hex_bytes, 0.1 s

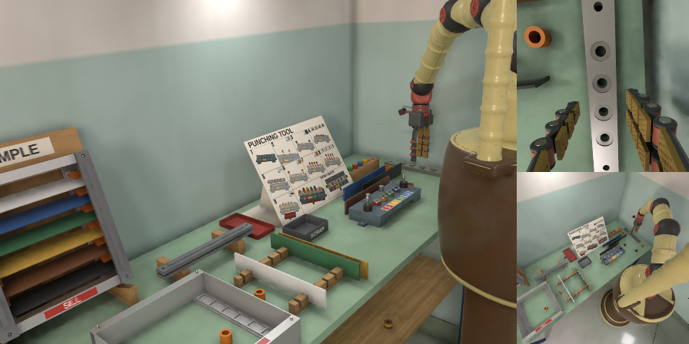R 602 594 1796, -1 100 -1, 73 1 69, 56. Base. Camera 1483, -2 33 94, 100 7 0

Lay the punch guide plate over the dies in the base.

7FE7F6895800800800930800800800
